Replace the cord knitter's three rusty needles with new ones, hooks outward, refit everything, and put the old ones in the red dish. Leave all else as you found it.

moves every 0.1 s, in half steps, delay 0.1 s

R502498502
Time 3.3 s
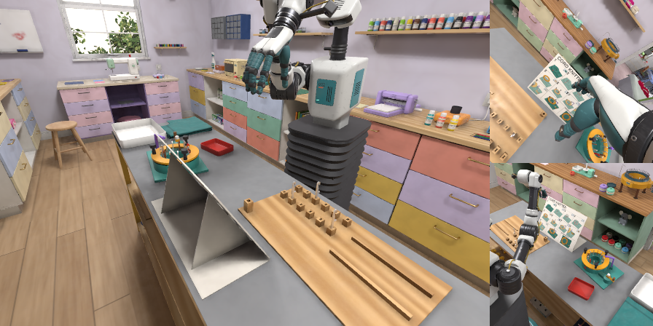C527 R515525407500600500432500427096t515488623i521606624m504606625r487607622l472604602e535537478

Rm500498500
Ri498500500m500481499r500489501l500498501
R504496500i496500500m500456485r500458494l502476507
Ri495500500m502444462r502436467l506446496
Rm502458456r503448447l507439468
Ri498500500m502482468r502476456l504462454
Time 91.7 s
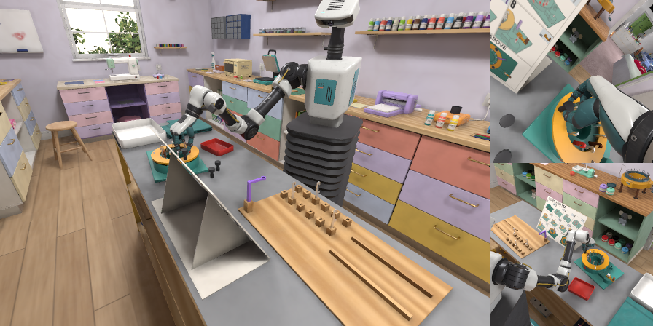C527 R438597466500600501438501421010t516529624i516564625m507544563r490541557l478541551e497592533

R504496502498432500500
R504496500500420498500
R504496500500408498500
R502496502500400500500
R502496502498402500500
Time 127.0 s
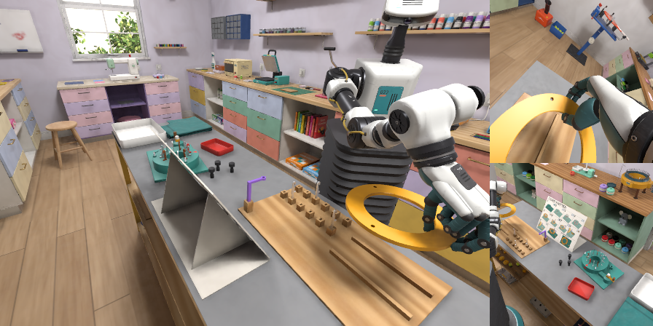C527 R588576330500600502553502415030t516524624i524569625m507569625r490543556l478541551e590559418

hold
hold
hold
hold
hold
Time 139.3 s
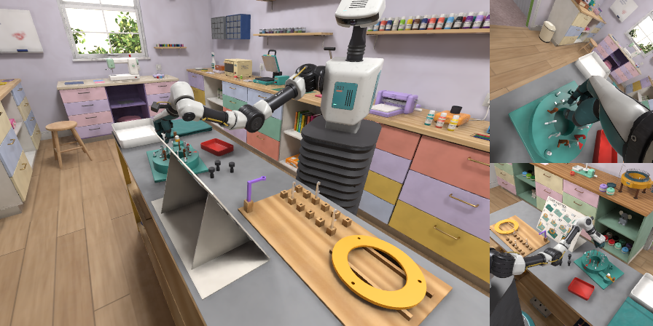C527 R417592473494600504417493556004t515533624i516560625m506543574r490540566l478539560e505574496

hold
R504496500
hold
hold
hold
R500512496500498500500
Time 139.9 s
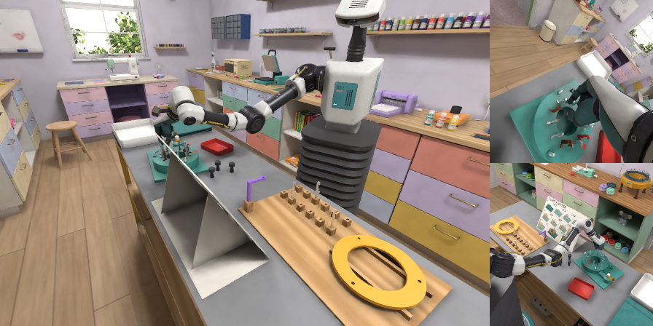C527 R417592473494600504417493556004t515533624i516560625m506543574r490540566l478539560e505574496

R498528492500496500500
R500532492
R500526496
R502512500
hold
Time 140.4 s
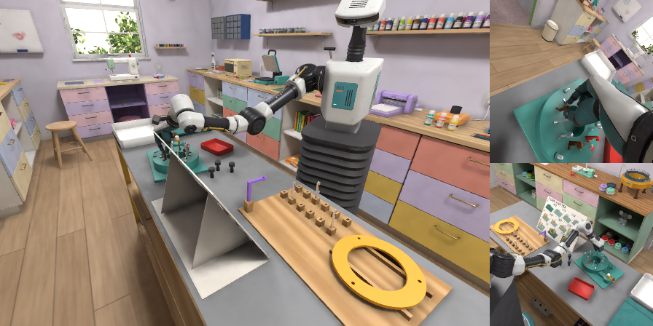C527 R416600471494600504416493554004t515533624i516560625m506543574r490540566l478539560e506576496

hold
Rt500505500i500497500
hold
Rt500505500i500496500
Rt500504500i500496500
Rt500504500i500496500
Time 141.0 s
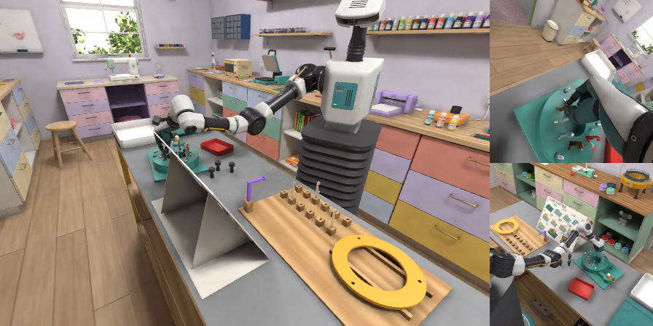C527 R416600471494600504416493555000t515538624i516556625m506543574r490540566l478539560e506576496

Rt500504500i501496500
Rt500503499i500497499l501500499
Rt501505498i501495498m500500497r500500498l501500497
Rr500500497
Rt501507498i501493498m500500497r500500497
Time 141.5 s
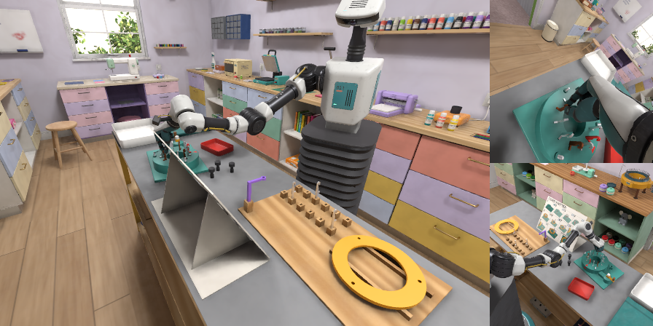C527 R416600471494600504416493555000t515540624i516555625m506543573r490540565l479539558e506576496

Rm500500497r500500497l500500498
Rm500500497r500500497l500500498
hold
R504494500m500500497r500501498l500501498
R504478500
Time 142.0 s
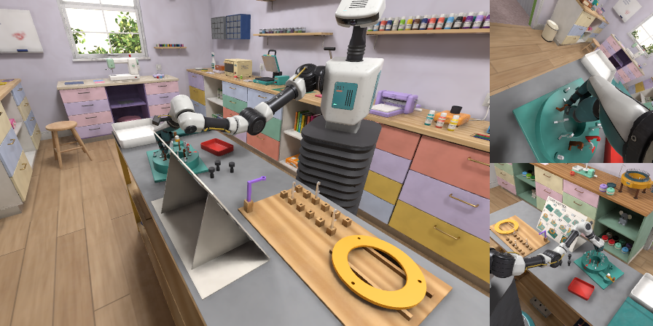C527 R416600471494600504416493555000t515540625i516555626m506544568r490540560l479540555e506576496

R502460500
R502446502r499501499
R504438502
R504428502
R504422500
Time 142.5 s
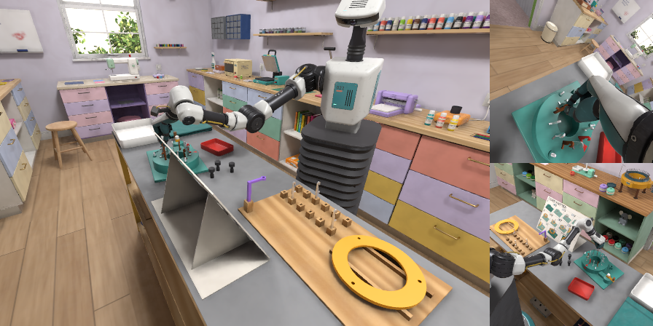C527 R416588471494600504417493555000t515540625i516555626m506544567r490541559l478540554e504570494

R504430500
R504448500
R502472500
R502488502
hold
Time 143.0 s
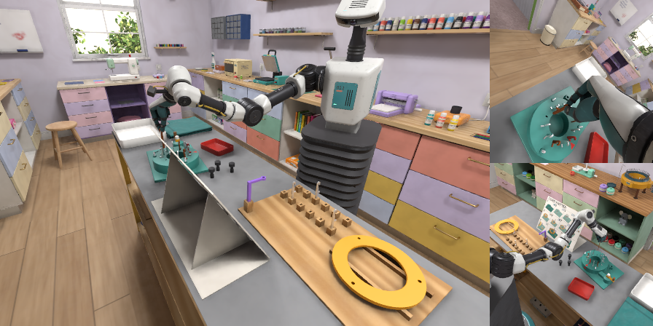C527 R416576471494600504416493555000t515540625i516555626m506544567r490541559l478540554e503564492

hold
hold
hold
B499500496
R504496500 B497499485
B494497469
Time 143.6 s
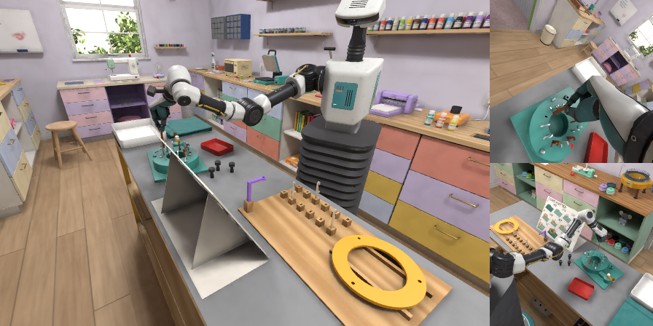C527 R415576473494600504417493555000t515540625i516555626m506544567r490541559l478540554e503564494

B490496454
B488495442
B486495433
B485494430
B485494430
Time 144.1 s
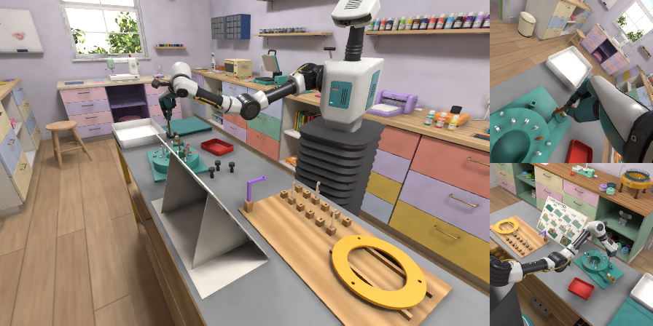C527 R412576520495600505430493571000t515540625i516555626m506544567r490541559l478540554e502565525

B487495435
B489496445
B492497458
B495498473
hold
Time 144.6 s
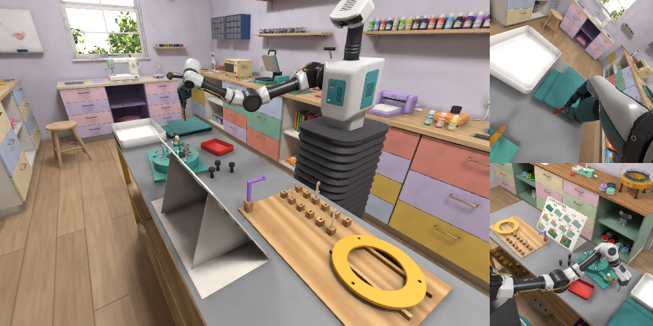C527 R419576566496600506445493583000t515540625i516555626m506544567r490541559l478540554e507564550

hold
hold
hold
hold
R520498490502484498500
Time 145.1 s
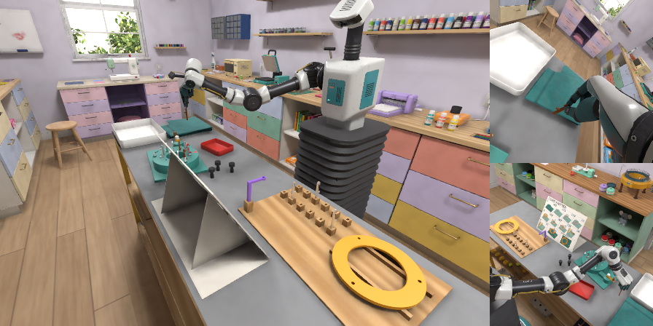C527 R419576568496600506446493584000t515540625i516555626m506544567r490541559l478540554e507564551

R534504478504466496500
R550510466508448492500
R558512460510436492500
R566512456510428492500
R568512456512426492500
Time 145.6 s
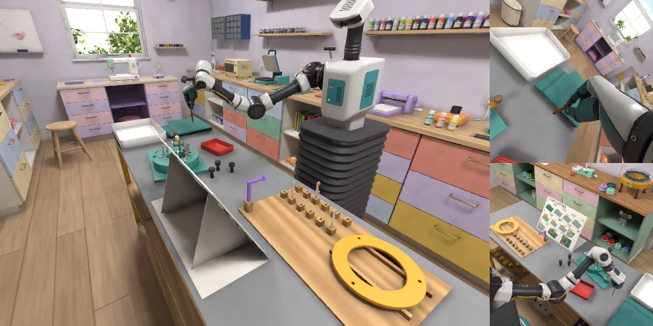C527 R430579560498599511416492554000t515540625i516555626m506544567r490541559l478540554e515582558

R568512456514426494500
R568514454514426496500
R570516454514426498500
R570514454512426498500
R570514454512426500500
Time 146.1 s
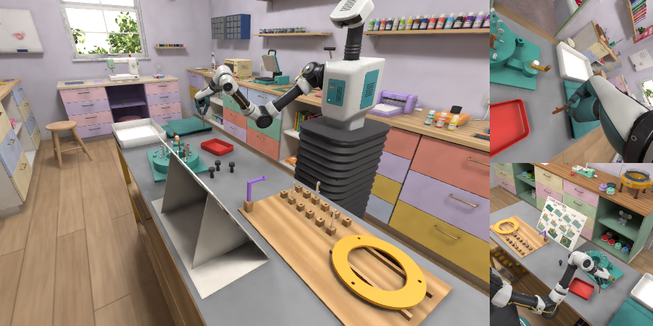C527 R447583549490597521401492489000t515540625i516555626m506544567r490541559l478540554e526594570

R570514454512426504500
R568518458512430506500
R564522460510434506500
R546530470506452504500
R526536482502474502500
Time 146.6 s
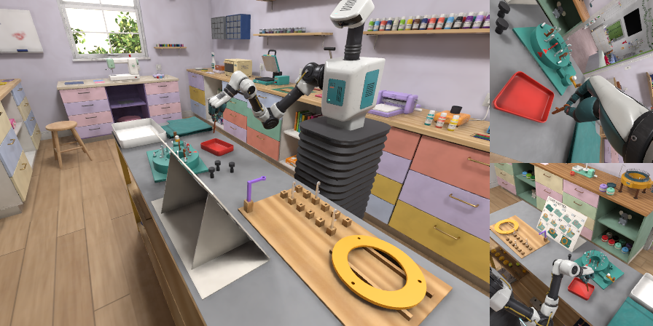C527 R464589538472594521427493432000t515540625i516555626m506544567r490541559l478540554e536599586

R510526492500490500500
hold
hold
R500496498498500500500
hold
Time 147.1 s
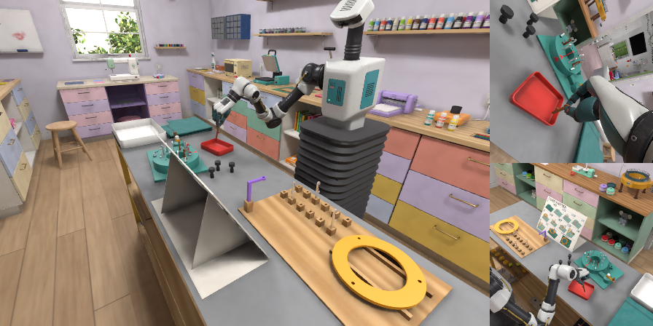C527 R465594536470594519433493426000t515540625i516555626m506544567r490541559l478540554e539599589

hold
R502516494
R502534492
R502544492
R504540494
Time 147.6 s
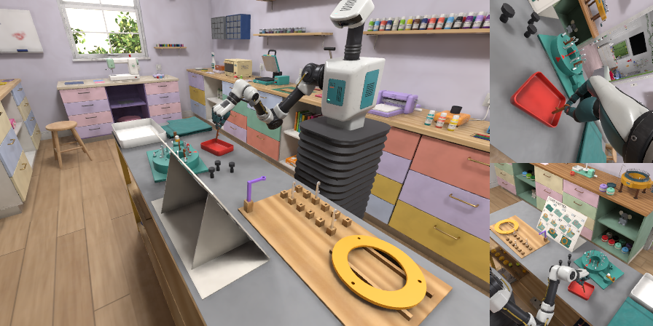C527 R465600535471594518433493426000t515540625i516555626m506544567r490541559l478540554e542603587

R510532488
R518522482
R524518480
R524520478
R522522480
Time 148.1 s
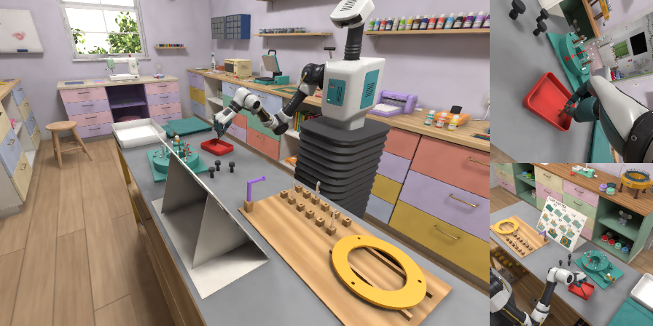C527 R468607532470594518433493426000t515540625i516555626m506544567r490541559l478540554e550610578

R522522482
R520524482
R518526484
R514528488
R512524490
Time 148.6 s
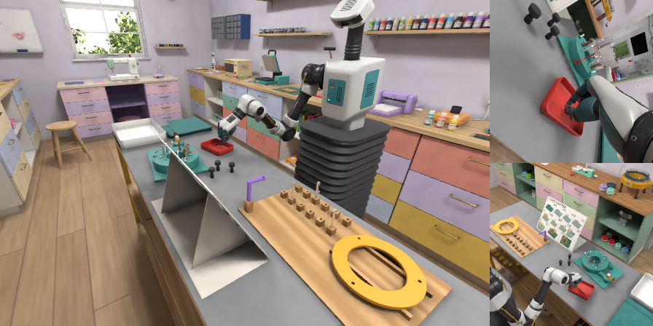C527 R473615527470594518433493426000t515540625i516555626m506544567r490541559l478540554e559615570

R508512494
R504502498
hold
hold
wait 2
Rt500503499i500497499
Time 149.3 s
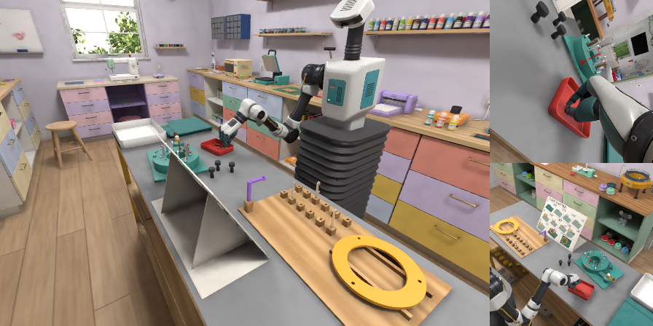C527 R474617526470594518433493426000t515539625i516555626m506544567r490541559l478540554e561615569

Rt501500500i500499500
Rt500498500i500502500
Rt500496500i499504500
Rt500493500i499507500m500500502r500500502l500500501
Ri499505500m500501503l500499503
Rt500497500m500501504l501498503
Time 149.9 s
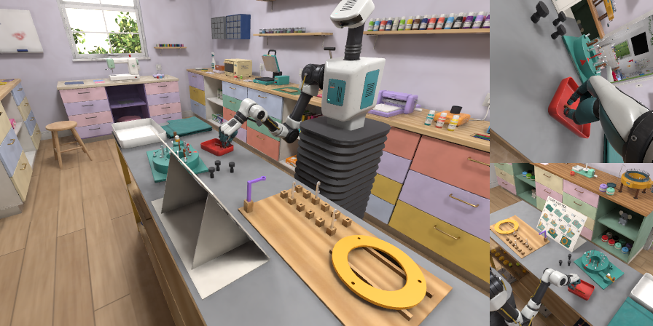C527 R474617526470594518433493426004t515533625i515561626m506544568r490541561l478540555e561615569

Rm500501503r500500502l501499503
Rr500500502l501499502
Rm500500502r500500502
Rr500500502l500500502
Rr500500502
Rm500500501r500500502
R502484498
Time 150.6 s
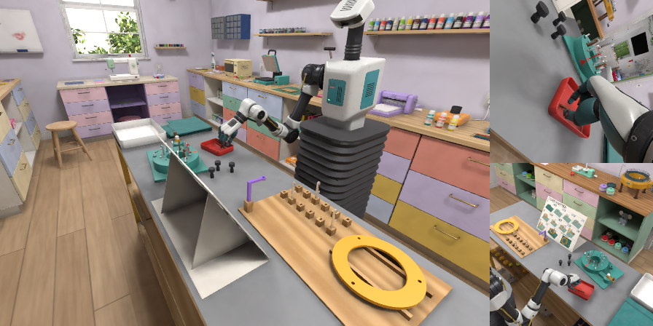C527 R474617526470594518433493426005t515532625i515561626m506544572r490541565l478539559e561615569

R502462498m500499501r500499501
R502436498
R502416498m500499501
R494412488498498498500
R478418472496496496500
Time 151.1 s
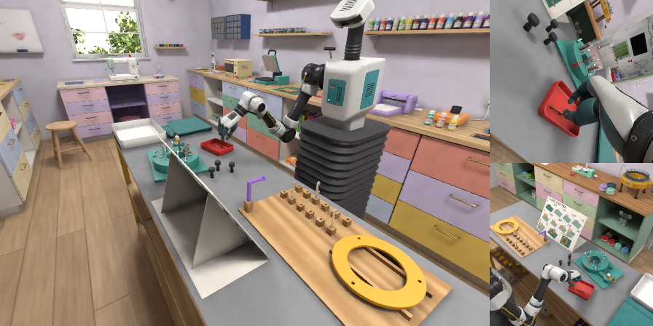C527 R474603526470594518433493426005t515533625i515561626m507543574r490540566l478539560e551612565

R458438448494494492500
R438466422490494488500
R424484406488492486500
R420492402488490486500
R420494404488490486500
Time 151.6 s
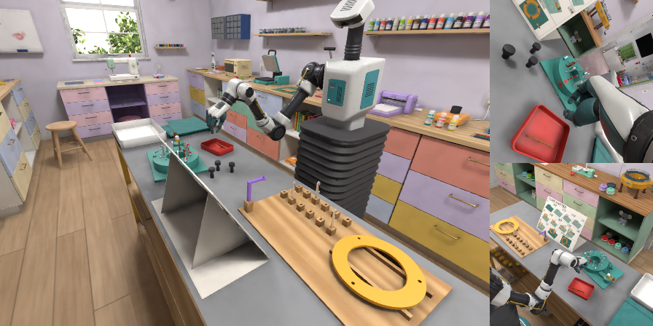C527 R459593508479597509437494423005t515533625i515561626m507543574r490540566l478539560e534599544

R420494402486492486500
R424494408486492488500
R432494416488492488500
R440494426490494490500
R454494442492494494500
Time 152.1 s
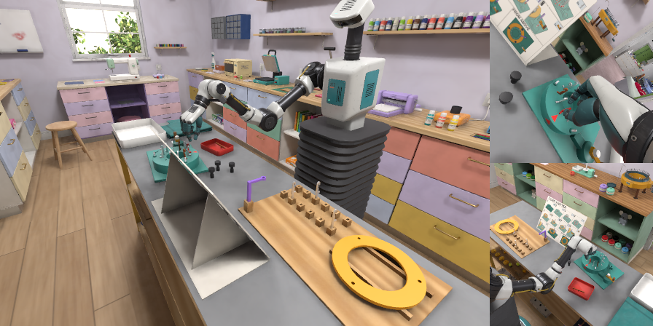C527 R439593484493600498442494419005t515533625i515561626m507543574r490540566l478539560e520578529

R468496460494496496500
R484498480
hold
hold
hold
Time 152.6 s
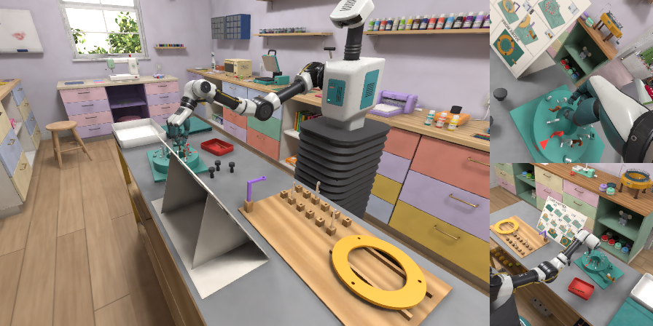C527 R433592476497600494444493417005t515533625i515561626m507543574r490540566l478539560e517570526

hold
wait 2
R504496502
hold
hold
R504500500
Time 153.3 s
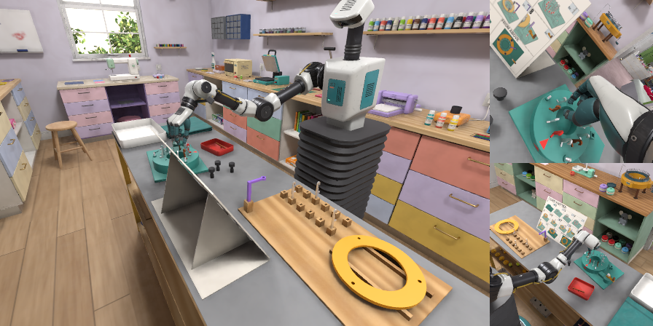C527 R433592477496600494444493418005t515533625i515561626m507543574r490540566l478539560e517571526

R508512496500498500500
R514526492500496500500
R512530492
R508526496
R504514498
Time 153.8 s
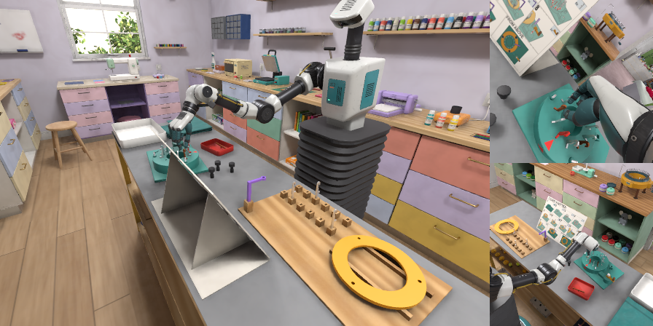C527 R434599475496600494445493417005t515533625i515561626m507543574r490540566l478539560e519574526

R504504500
hold
Rt500506500i501494500
hold
Rt500506500i501494500
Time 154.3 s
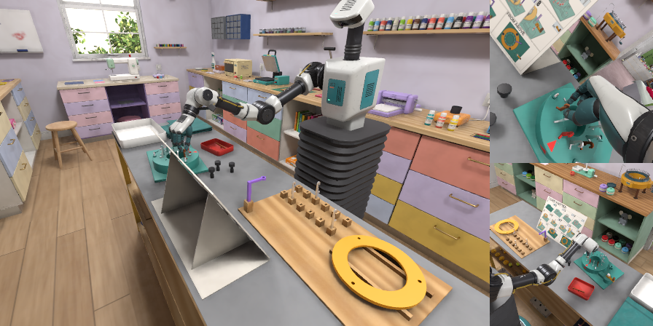C527 R435600475496600494445493417000t515536625i516557626m507543574r490540566l478539560e519574526

Rt500506500i501494500
hold
Rt501505498i501494498m500500499r500500499l500500499
Rt501505497i501493497m500500497r500500497l501500497
Rt501509497i501492497
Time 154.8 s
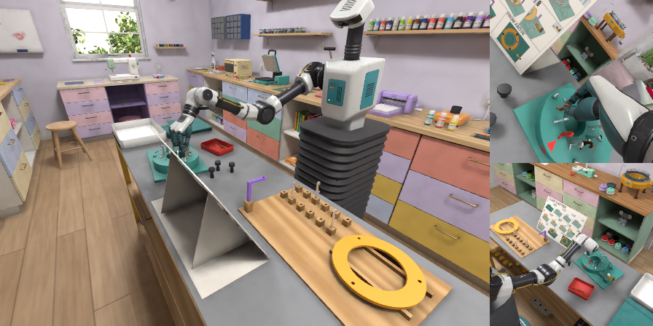C527 R434600475496600494445493417000t515539624i517554626m507543572r490540564l479539558e519574526

Rt500509498i501491498m500500497r500500497
R504492500m500500497r500500497l500501498
R504480500
R502466500m500500497r500501498l500501498
R502454500
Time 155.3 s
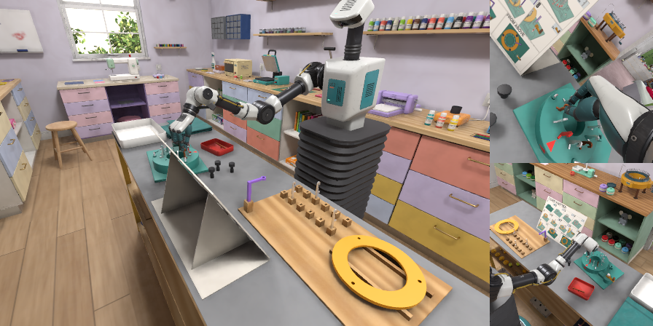C527 R434597475496600494445493417000t515540625i516554626m507543569r490540561l479540555e519573526

R504450500
R504454500m500501499r500501499l500501499
R504464500
R502478500
hold
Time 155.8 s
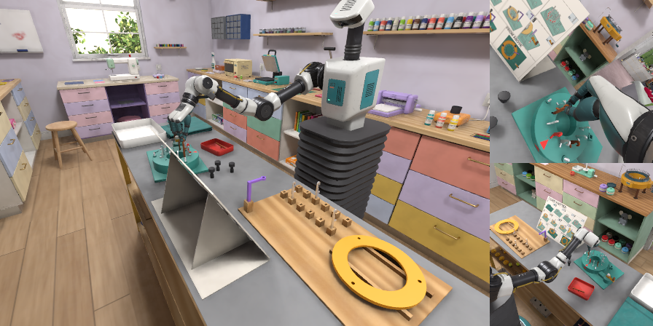C527 R434587476496600494445493417000t515540625i516554626m507544567r490541559l478541554e517569525

R504496500
hold
R504492500
R506472502
R508448510500500502500
R522440538504504506500
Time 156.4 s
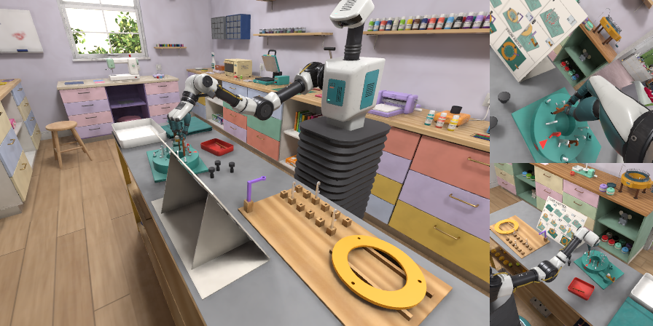C527 R435582476496600494445493417000t515540625i516554626m507544567r490541559l478541554e517568525

R538448568508506510500
R550468594510508514500
R556486610512510516500
R560498618514512516500t502509497
R562500618514512516500
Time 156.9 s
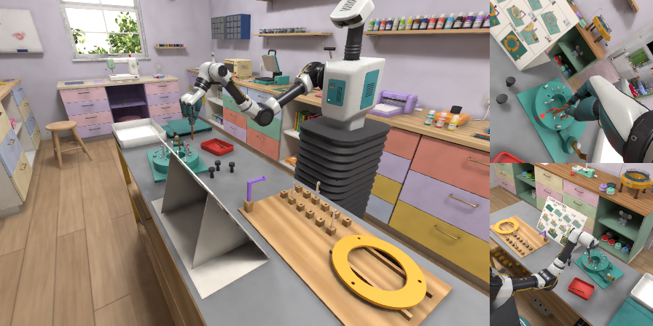C527 R445576498484599502440492420000t514540625i516554626m507544567r490541559l478541554e521584538

R562500618516512516500
R560502616516512514500
R550518598514510512500
R538536574510506508500
R524552542506504504500
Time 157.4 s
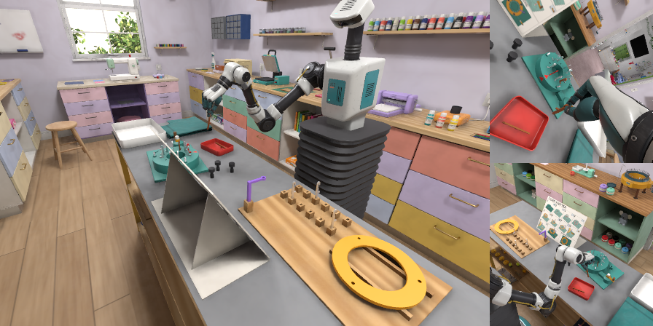C527 R460580528471594517433493426000t515540625i516554626m507544567r490541559l478541554e528597567

R512562518
R504560502
R504550500
R504528500
hold
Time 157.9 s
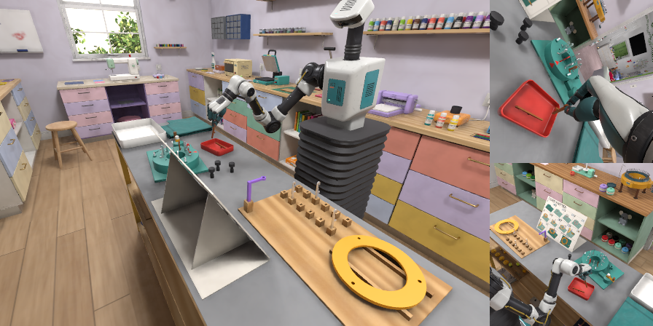C527 R461593531471594518433493426000t515540625i516554626m507544567r490541559l478541554e537603575

hold
R502496498
hold
hold
R504518500
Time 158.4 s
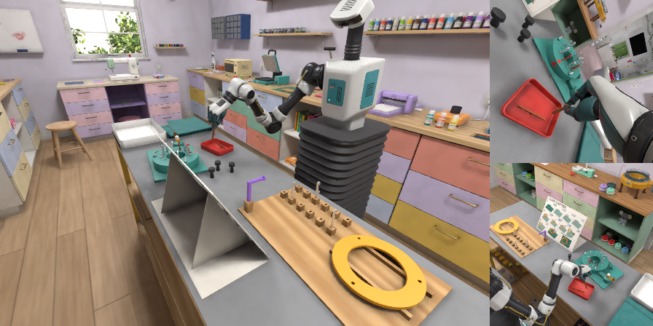C527 R461594531471594518433493426000t515540625i516554626m507544567r490541559l478541554e537603575

R504540500
R506548498
R510544494
R518532486
R524522478
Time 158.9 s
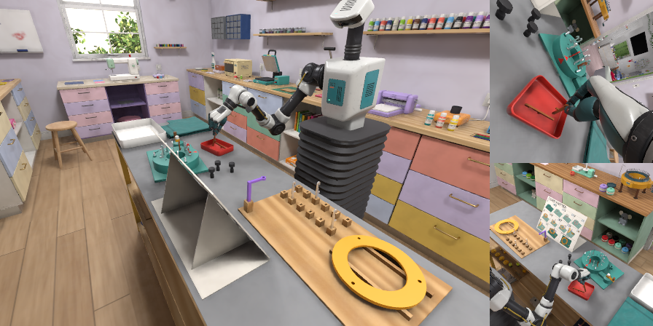C527 R462604530471594518433493426000t515540625i516554626m507544567r490541559l478541554e545608575

R528522474
R526524476
R524528478
R522530482
R518532484
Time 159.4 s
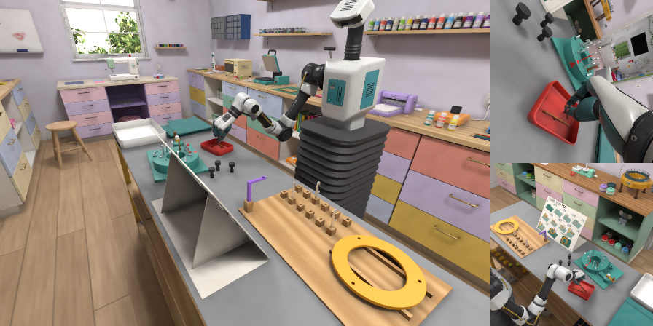C527 R468612524471594518433493426000t515540625i516554626m507544567r490541559l478541554e554613565

R514528488
R508518494
hold
hold
hold
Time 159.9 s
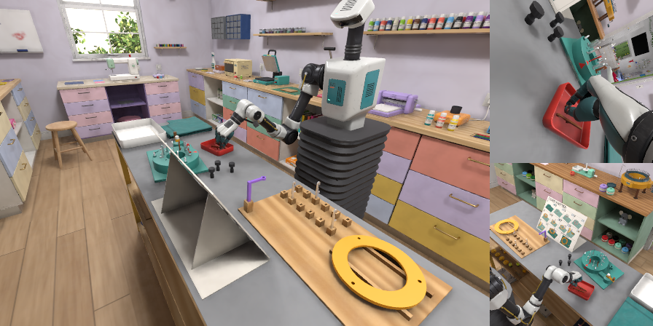C527 R470617522471594518433493426000t515540625i516554626m507544567r490541559l478541554e558615563

Rt501504499i500496499
Rt501500500i500501500
Rt500498500i500502500
Rt500496500i500504500
Rt500492499i499511499m500500502r500500502l500500501
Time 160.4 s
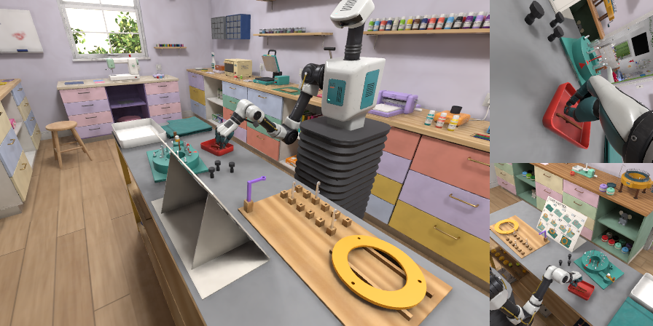C527 R470617523471594518433493426000t515536625i516554626m507544567r490541559l478541554e558615563

R504496498i498512499m500499505l501498503
Rt500497499i499506498m500499505l500499504
Ri500501500m500500502r500500502l500499504
R502496500t500502500i500498500m500500502r500500502l500499502
Rm500500502l500500502
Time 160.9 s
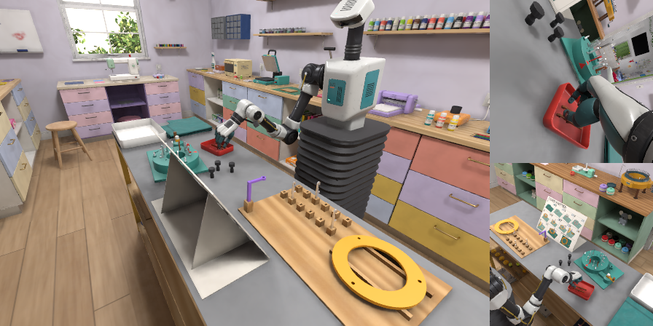C527 R470617522471594518433493426006t515532624i515562626m507544571r490541563l478539558e558615563

Rr500500502l501500501
Ri500499500m499500502
Rr500500502
R502484500m500500501r500499501
R502462500r500499501
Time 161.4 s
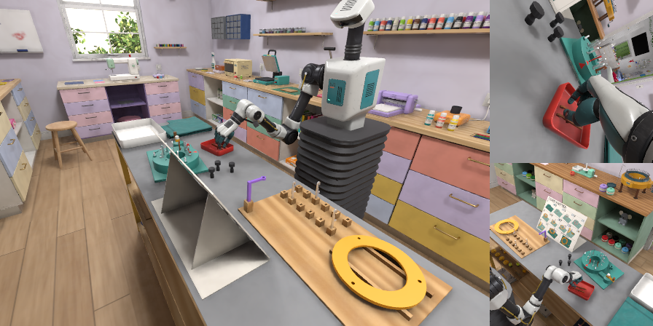C527 R470616523471594518433493426004t515533624i515561625m506543574r490541565l479539559e558615563

R502436498r500499501
R502418498
R490414492500506498500
R468418482496518496500
R440438466490534492500
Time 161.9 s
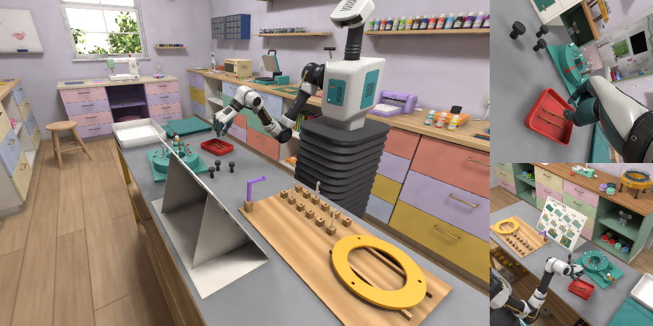C527 R465596520474595518426493433004t515533624i515561625m507543574r490540566l479539559e545609554

R410464452484550488500
R392484444480560488500
R388492444478562490500
R396492446478560494500
R406492452480556498500
